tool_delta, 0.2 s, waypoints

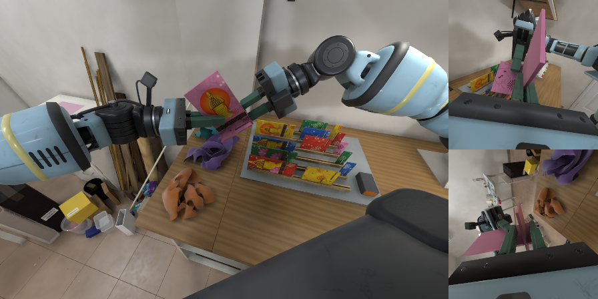R 38 239 336, -83 55 -12, 54 84 7, 26. L -12 229 309, 99 5 15, 15 0 -99, 3. Base. Camera 509, 0 73 68, 100 0 0

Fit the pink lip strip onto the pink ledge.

R501501474500500500522 L500500500500500500497 B500500500
